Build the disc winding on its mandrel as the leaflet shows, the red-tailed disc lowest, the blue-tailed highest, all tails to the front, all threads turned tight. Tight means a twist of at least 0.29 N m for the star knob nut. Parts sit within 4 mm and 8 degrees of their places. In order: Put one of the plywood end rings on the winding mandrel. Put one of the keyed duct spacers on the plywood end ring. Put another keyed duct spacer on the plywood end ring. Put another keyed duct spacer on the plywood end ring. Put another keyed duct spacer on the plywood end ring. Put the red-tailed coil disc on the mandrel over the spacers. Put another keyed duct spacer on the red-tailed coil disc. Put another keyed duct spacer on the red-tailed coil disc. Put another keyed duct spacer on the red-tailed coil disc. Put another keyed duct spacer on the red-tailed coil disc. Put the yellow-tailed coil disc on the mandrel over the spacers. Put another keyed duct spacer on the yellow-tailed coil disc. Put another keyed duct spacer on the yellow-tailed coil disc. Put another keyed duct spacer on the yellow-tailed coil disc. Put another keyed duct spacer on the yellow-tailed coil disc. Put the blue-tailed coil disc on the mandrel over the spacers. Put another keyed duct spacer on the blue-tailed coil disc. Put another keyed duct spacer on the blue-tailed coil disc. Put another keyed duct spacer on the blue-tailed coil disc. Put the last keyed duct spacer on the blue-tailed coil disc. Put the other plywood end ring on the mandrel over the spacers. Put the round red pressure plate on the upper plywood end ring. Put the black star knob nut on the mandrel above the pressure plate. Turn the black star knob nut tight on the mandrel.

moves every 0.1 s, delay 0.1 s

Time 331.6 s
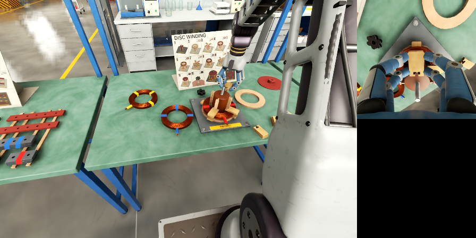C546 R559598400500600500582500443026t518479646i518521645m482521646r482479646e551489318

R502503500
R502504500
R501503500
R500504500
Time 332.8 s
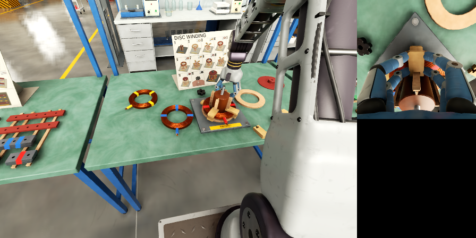C546 R560614400500600500582500443026t518479646i518521645m482521646r482479646e552495325

hold
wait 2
Rt500509497i500488497m500488496r500513496
Rt500499500i500499500m500499500r500501500
Ri500501500m500501500r500499500
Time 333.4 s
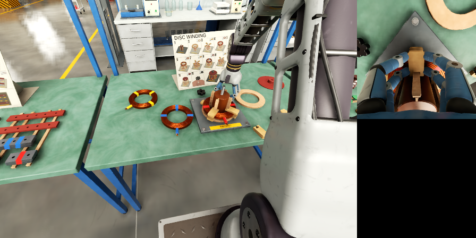C546 R559615400500600500582500443027t518479646i518521646m482521646r482478646e552495326

Rt500499500
R500499500m500500499r500500499
Rt500499500i500501500m500501500r500499500
Rt500495500i500505500m500505500r500495500
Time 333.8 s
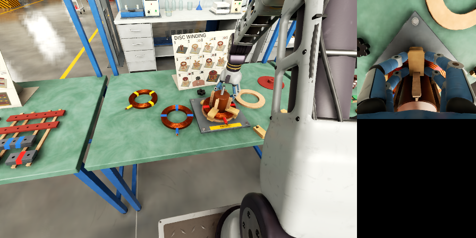C546 R559615400500600500582500443030t518477646i518523646m482523646r482476646e552495325

Rt500490500i500510500m500510500r500490500
Rt500488500i500512500m500512500r500488500
Rt500489500i500513500m500512500r500488500
Rt500489500i500512500m500512500r500489500
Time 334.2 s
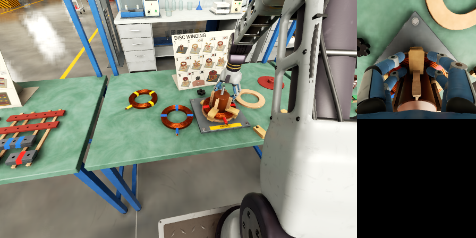C546 R559614400500600500582500443051t518466646i518533646m482533646r482467646e552495325

Rt500493500
R501497501t500499500i500501500m500501500r500499500
R505485507t500499500i500501500m500502500r500498500
R513475511t500496500i500504500m500505500r500495500
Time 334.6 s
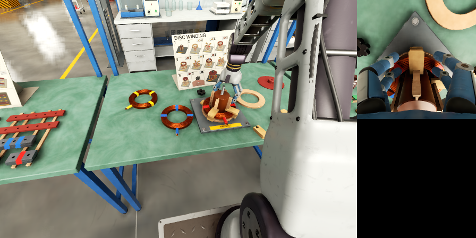C546 R560614400500600500582500443067t518459646i518541646m482541646r482459646e552495325

R530477506500499500500t500492500i500508500m500508500r500492500
R545487495500497500500
R553499478500493500500
R552507464500490500500
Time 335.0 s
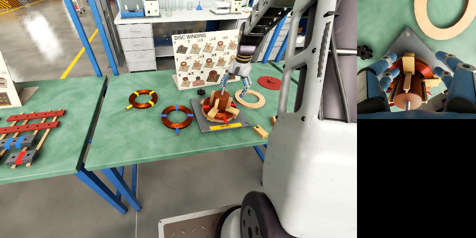C546 R573606401500600500584500445080t518452646i518548646m482548646r482452646e559493322

R551511457500489500500
R551511456500488500500
R551512456500488500500
R549511458500489500500
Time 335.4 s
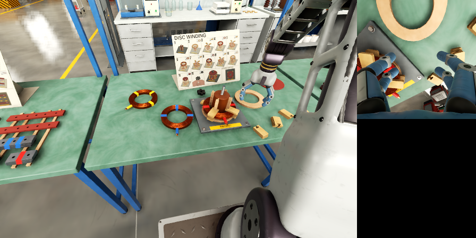C546 R595610384500600500592501460082t518451646i518549646m482548646r482452646e569489314

R544510462499490500500
R538510468499492500500
R529511475499494500500
R520511483500496499500
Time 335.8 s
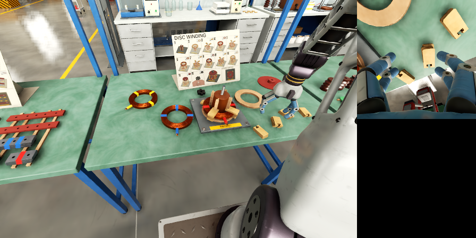C546 R612615369499600500596501472082t518451646i518549646m482548646r482452646e578489309

R510507492
R504503497500499500500
hold
R500500500
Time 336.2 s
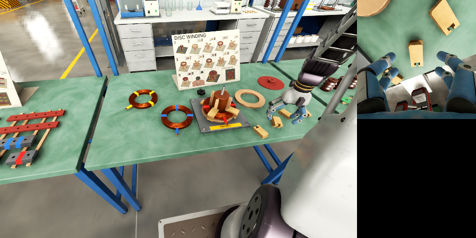C546 R616617366499600500597501475082t518451646i518549646m482548646r482452646e580490309

R499502501t500503500i500497500m500497500r500503500
R500509502500497499500t500507500i500494500m500494500r500506500
R501517504500495499500t500510500i500490500m500490500r500509500
R500519503t500511500i500489500m500489500r500511500
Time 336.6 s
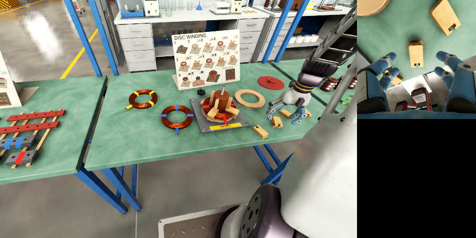C546 R616620366500600500597500477074t518455646i518545646m482545646r482455646e580491311

R500515501t500510500i500488500m500488500r500512500
R500508500t500510500i500488500m500488500r500512500
Rt500510500i500488500m500488500r500512500
Rt500511500i500489500m500489500r500512500
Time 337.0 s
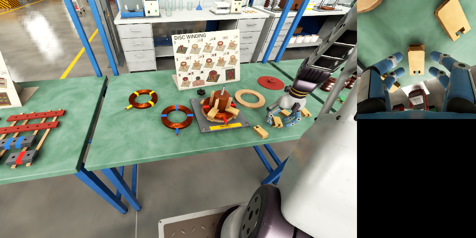C546 R616625367500600500598500479047t518468646i518532646m482531646r482468646e582493313

Rt500511500i500489500m500489500r500512500
Rt500502500i500497500m500497500r500503500
Rt500505498i500492498m500492498r500507498
Rr500507497
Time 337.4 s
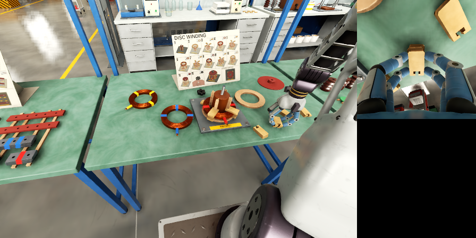C546 R616625367500600500598500479030t518477647i518523647m482523647r482477647e582493313

Rt500506499i500492498m500491498r500509498
R499497500500499500500t500508498i500489497m500489497r500511497
R497488501t500514496i500481493m500480493r500519493
R493477503500497500500t500518493i500475490m500474489r500526489
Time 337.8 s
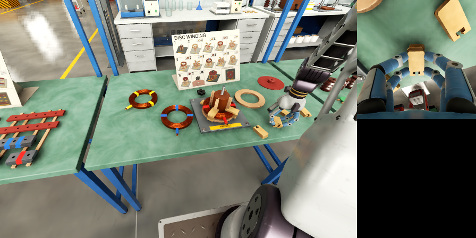C546 R616624367500600500598500480027t518478646i518522646m482522646r482478646e581492312

R481466507500492500500i500475490
R468461512499486500500
R457460516499483500500
R452462518500481500500
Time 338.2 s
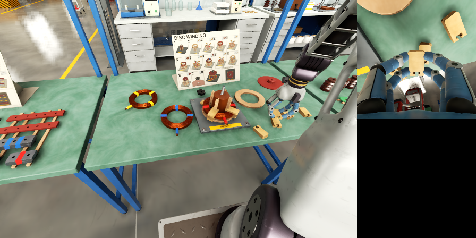C546 R606610371500600500600500493026t518479646i518521646m482521646r482479646e571486307

R449462519500479501500
R449462519500478501500
R449462519500478501500
R448463518500477500500
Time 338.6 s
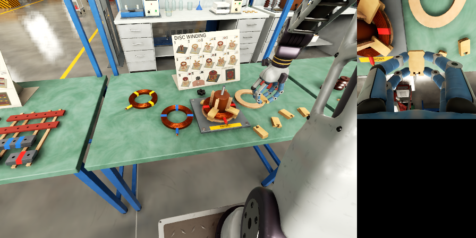C546 R586594378500600500597500523026t518479646i518521646m482521646r482479646e559480302

R447466520500477500500
R445471520499477501500
R442481521499478501500
R440493522500478501500
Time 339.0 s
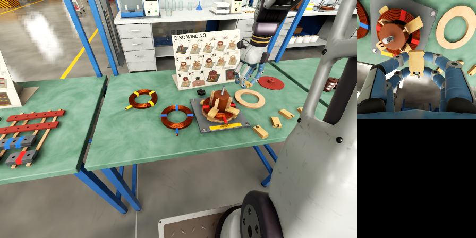C546 R563581386500600500585500553026t518479646i518521646m482521646r482479646e550479302

R440504522500479501500
R445514520500481501500
R460528514500484501500
R477537507500487501500
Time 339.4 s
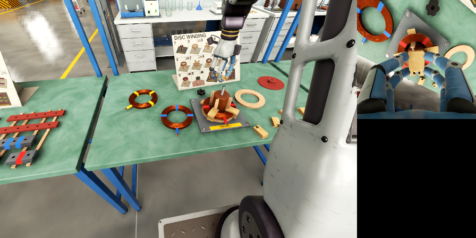C546 R540584394500600499566500575026t518479646i518521646m482521646r482479646e542483310

R491536503500491501500
R496528501501495500500
R499515500501498500500
hold
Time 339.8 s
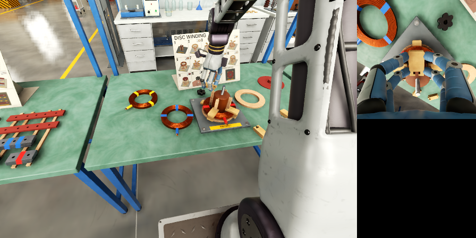C546 R536597395500600500557500582026t518479646i518521646m482521646r482479646e541487315

R501500500
hold
hold
R501502501
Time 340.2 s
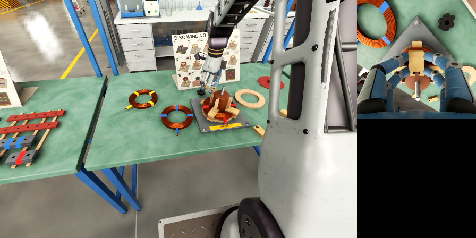C546 R536598395500600500557500582026t518479646i518521646m482521646r482479646e541487315

R502504502500501500500
R501504502
R500504500
R500505500
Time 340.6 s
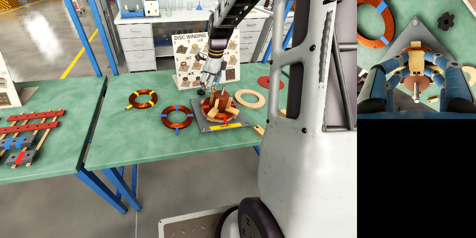C546 R536599396500600500558500582026t518479646i518521646m482521646r482479646e541487316

R500508500
R500514500
R500520499
R500525500
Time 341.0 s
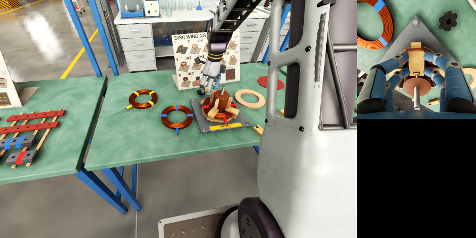C546 R536605396500600500558500582026t518479646i518521646m482521646r482479646e541489318

R500526500
R500524500
R500517499
R500509500
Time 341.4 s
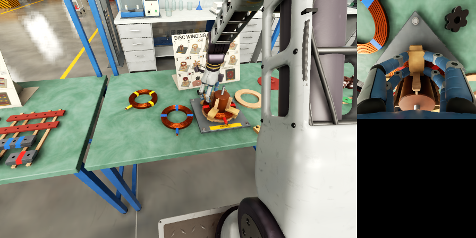C546 R536614396500600500558500582026t518479646i518521646m482521646r482479646e540493323

R500503500
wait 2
Rt500512496i500482494m500482494r500518494
R500501500t500504499i500494499m500494499r500505499
R500500500t500499500i500501500m500501500r500499500
hold
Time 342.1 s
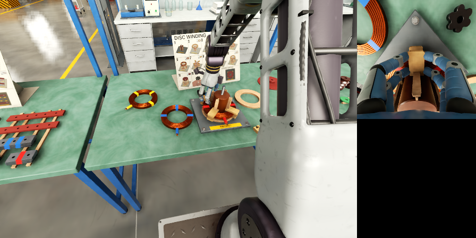C546 R536615396500600500558500582028t518478646i518522646m482522646r482478646e540493323

R500499500t500499500
R500499500i500501500m500500499r500500499
Rt500497500i500503500m500503500r500497500
Rt500492500i500508500m500508500r500492500
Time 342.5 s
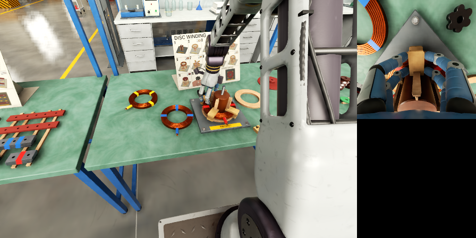C546 R536614396500600500558500582031t518477647i518524646m482523646r482477646e540493323

Rt500489500i500510500m500511500r500489500
Rt500489500i500512500m500512500r500488500
Rt500489500i500512500m500512500r500488500
Rt500491500i500510500m500510500r500490500
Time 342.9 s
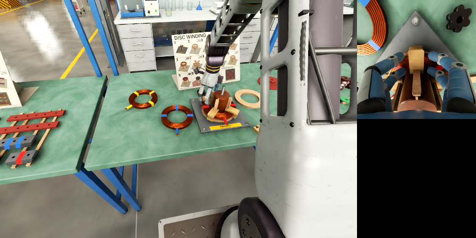C546 R536614396500600500558500582054t518465647i518534646m482535646r482465646e540493323

R498496501t500499500i500501500m500501500r500499500
R492483506t500499500i500501500m500501500r500499500
R481474511500498500500t500497500i500504500m500504500r500496500
R462476517500494500500t500492500i500508500m500508500r500492500
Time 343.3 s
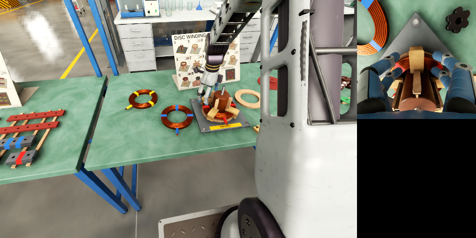C546 R534610397500600500557500582064t518460647i518540646m482540646r482460646e539492322

R445487519500487500500t500490500i500511500m500511500r500489500
R435499516500476500500t500489500i500512500m500512500r500488500
R433507512500468500500t500489500i500512500m500512500r500488500
R432511510500463501500t500488500i500512500m500512500r500488500
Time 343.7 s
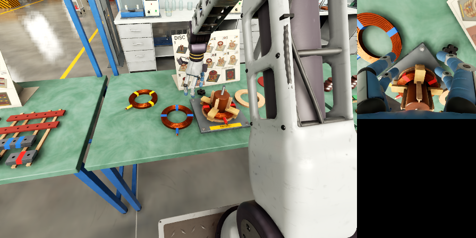C546 R512606404500600500536500593088t518448647i518552647m482552646r482448646e527497326

R432511510500461501500t500488500i500511500m500511500r500488500
R432511510500460501500t500489500i500511500m500511500r500489500
R433512510501459500500t500491500i500511500m500511500r500489500
R433511509501460501500t500489499i500512499m500512499r500489499
